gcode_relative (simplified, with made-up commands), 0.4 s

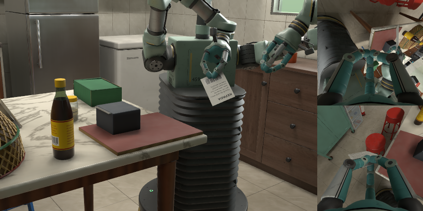R 481 -98 210, 72 -39 -58, -69 -52 -50, 0, tips 0 -6 147, 5 3 145, -8 6 145. L 465 98 230, 0 -60 -80, 87 -40 30, 0, tips 0 7 146, 7 -4 147, -7 -4 147. Base. Camera 1652 -496 453, -94 18 -27, 18 98 2

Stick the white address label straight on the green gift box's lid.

T1 G91 G1 X3.7 Y19.8 Z-5.3 A-14.6 B3.5 C5.6 S0.0
